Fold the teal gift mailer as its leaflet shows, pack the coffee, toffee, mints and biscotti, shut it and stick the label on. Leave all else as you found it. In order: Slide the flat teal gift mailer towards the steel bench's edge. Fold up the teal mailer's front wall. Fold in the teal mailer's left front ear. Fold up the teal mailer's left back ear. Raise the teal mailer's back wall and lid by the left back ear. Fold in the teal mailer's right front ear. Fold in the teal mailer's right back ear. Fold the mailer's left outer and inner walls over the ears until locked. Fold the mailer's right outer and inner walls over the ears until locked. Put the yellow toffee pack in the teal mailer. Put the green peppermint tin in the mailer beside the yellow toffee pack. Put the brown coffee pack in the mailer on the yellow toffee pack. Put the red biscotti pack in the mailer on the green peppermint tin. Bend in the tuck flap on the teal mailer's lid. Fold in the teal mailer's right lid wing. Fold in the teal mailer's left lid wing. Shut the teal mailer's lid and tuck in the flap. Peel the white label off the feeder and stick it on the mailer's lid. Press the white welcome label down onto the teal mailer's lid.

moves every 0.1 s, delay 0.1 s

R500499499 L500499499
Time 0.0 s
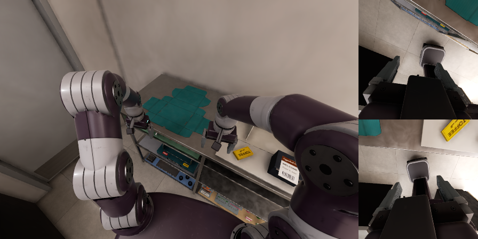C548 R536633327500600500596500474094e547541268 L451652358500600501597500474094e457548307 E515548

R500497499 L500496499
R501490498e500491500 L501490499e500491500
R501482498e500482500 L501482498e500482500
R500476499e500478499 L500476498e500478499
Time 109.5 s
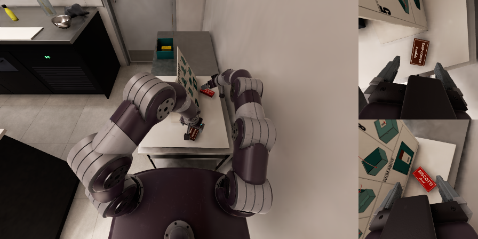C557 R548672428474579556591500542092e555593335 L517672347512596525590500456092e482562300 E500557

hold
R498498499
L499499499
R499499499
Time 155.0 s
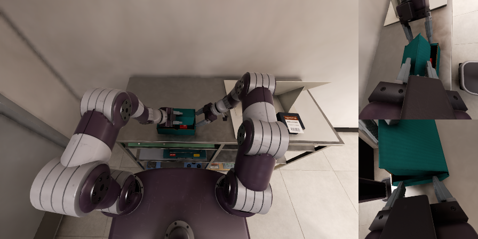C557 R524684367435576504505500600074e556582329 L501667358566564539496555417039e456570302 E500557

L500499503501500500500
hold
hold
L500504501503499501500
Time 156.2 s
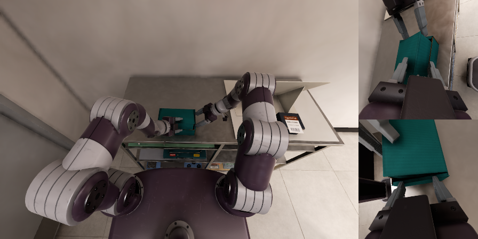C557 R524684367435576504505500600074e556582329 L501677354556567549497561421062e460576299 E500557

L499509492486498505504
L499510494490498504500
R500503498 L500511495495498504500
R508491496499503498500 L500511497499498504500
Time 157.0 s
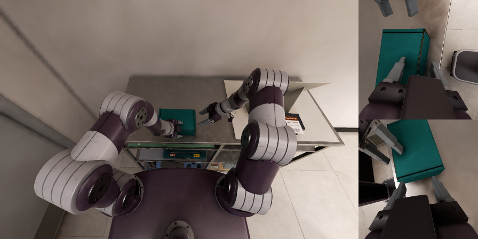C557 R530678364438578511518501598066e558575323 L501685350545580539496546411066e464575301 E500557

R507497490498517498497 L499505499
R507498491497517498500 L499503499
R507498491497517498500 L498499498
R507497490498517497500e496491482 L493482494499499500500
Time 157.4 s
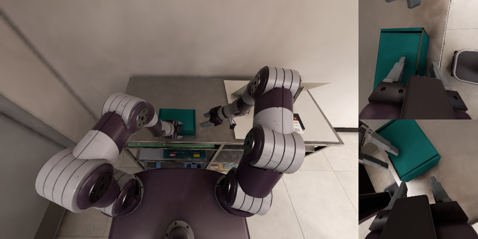C557 R534677360444580524544504590063e559569318 L501686350546580540496546411067e465577302 E500557

R506497489498517497494 L487466491499496499497
R506496488498517498500 L482469490498491497500
R507497488498517498500 L480482493496486496500
R508498490498517497500 L481491497496483496500
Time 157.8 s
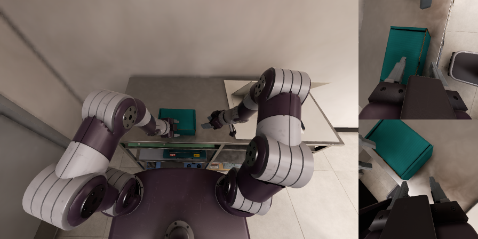C557 R537675356455582535566505575057e557564310 L495675347544580542506544410063e461567296 E500557

R507498491498517497495 L481496499496483496496
R507498490498517498500 L481498498496483496500
R507498488498517498496 L481498497496483496500
R508497488498517498500 L482498497496483496500
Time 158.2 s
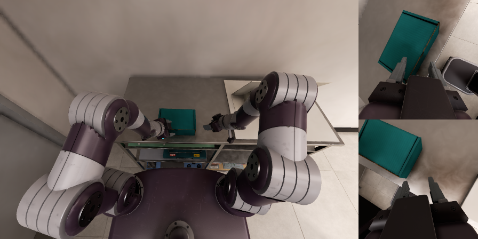C557 R540674351468585543584504555048e554561302 L487674346537580547532537413059e458565292 E500557

R508497489498516498500 L482498497496483497496
R508497489497517498500 L482499497497483497500
R508498489497517498495 L482499497497484496500
R508498489498517497500e492497483 L482499497496484496500
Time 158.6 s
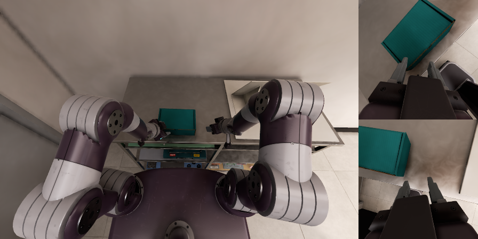C557 R544673347482587546595503531043e551559295 L479673345529581551555529422055e456563289 E500557

R508497488498517497497e492497483 L481498497496483496495
R508497488498517498500e493497483 L481498498496483497500
R508497489498516498500e494497489 L482499497496483497500
R505498493499510499500e497497496 L482499497496483496500
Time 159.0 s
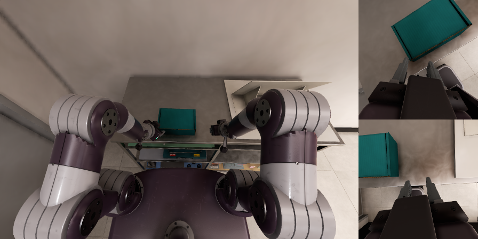C557 R548672342497589546600501506040e548558287 L471672345521582553575521437050e454561287 E500557

L481499497496483496496
R500500500 L481500497496484496500
L482499497497484497500
L482499497496483497500
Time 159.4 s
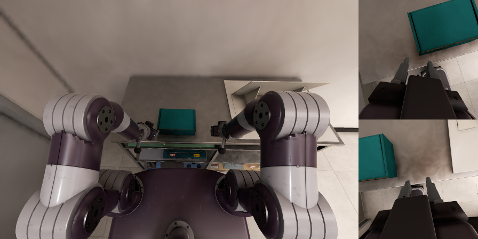C557 R548672340500589546600500500040e547558286 L462673343513584552590512457046e453560287 E500557

L482499496496483496496
L482499496496483496500
L481499496496483497500
L481498497496483497500
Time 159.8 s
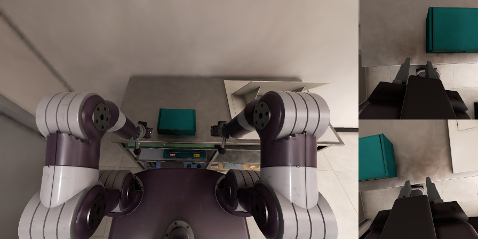C557 R548672341500589546600500500040e547558286 L454673342505587549598504482042e451559287 E500557

L483498497497485497500
L489499497498491498500
L496500499499497499497
hold
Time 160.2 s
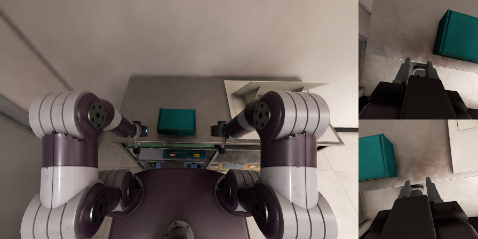C557 R548672341500589546600500500040e547558286 L449672341500589546600500500042e450558286 E500557

L500499500
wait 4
L500500500
hold
hold
B499500500
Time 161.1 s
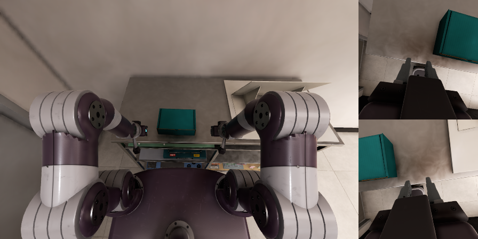C557 R548672341500589546600500500040e547558286 L449672341500589545600500500039e450558287 E500557

B491499498
B478497494
R501498496500500500500 L500498496 B469496492
B471496493
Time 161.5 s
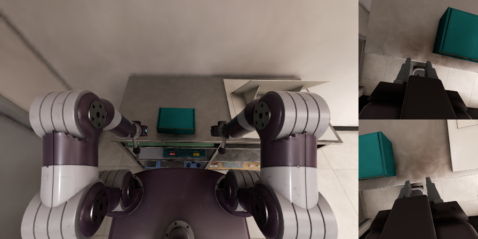C558 R549673339500589545600500500040e547558283 L449673339500589545600500499039e450558284 E500557

B484498496
hold
R498503510
hold
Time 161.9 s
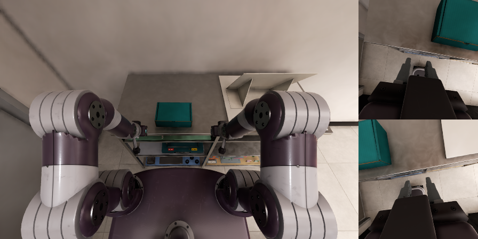C557 R548672342500589546600500500040e546558290 L448672343500589546600500500039e449558291 E500557

hold
hold
hold
hold
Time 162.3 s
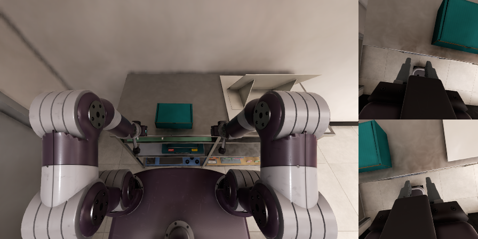C557 R549672340500589545600500500040e547558285 L448673341500589545600500499039e450558286 E500557

hold
hold
R514498502501504506500 Le500502496
R528496502503509512497
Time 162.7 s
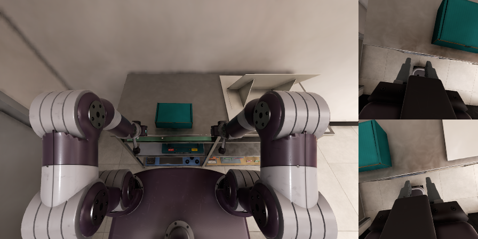C557 R549672340500589545600500500040e547558286 L448673341500589545600500500039e450558287 E500557

R533497502503510515500
R534497504504510515500
R534497504504511515500
R534496503503511515500
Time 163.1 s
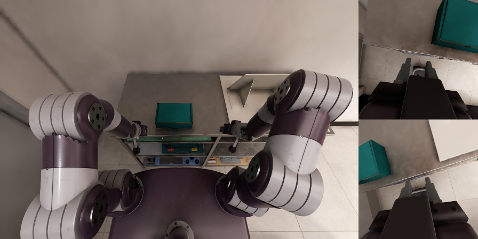C557 R562671342488586550597521486037e561555296 L448672341500589545600500499039e449558286 E500557

R534495502503511515500
R534495503504511514500
R534496504504510514500
R534496504504510515500
